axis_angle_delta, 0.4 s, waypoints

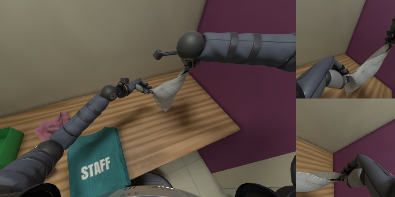R 570 -182 427, 16 -34 -93, 97 -14 21, 0, tips 15 39 124, 21 53 126, 5 51 126, -12 46 122, -28 49 109. L 555 -13 281, -4 -84 -54, -99 11 -9, 0, tips 17 -39 125, 22 -51 126, 3 -45 124, -12 -47 122, -28 -48 109. Base. Head 0 52. Camera 126 0 752, 62 0 -78, 0 -100 0

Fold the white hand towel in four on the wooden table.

right position: -1.0 -1.3 -1.5; rotation: 0.96 -0.27 0.01 7.0; thumb: 0.6 4.0 -2.3; index: -0.2 -2.5 -1.2; middle: 0.0 -1.3 -0.7; little: 0.0 0.0 0.0
left position: 0.2 1.3 2.0; rotation: 0.94 -0.29 0.17 12.8; thumb: 0.4 -4.0 -2.3; index: -0.4 2.5 -1.3; middle: 0.3 0.8 -0.5; little: 0.0 0.0 0.0
base: 0.0 0.0 0.0
